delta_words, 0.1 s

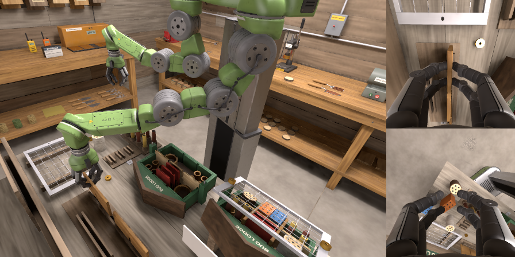R -388 518 1154, 1 100 0, 99 -1 -13, 25, tips 18 -21 146, 18 21 147, -18 21 147, -18 -20 147. L -354 672 571, 0 100 0, 70 0 71, 2, tips 18 8 145, 18 -11 146, -18 -11 145, -18 8 146. Base. Camera 1581, 4 57 82, 100 -7 0

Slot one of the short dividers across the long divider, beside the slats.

R right 0 open 1t500500500i500500500m500500500r500500500 L left 1 up 43 cw 6 close 2t500477486i500535478m500535478r500466476 B500500500
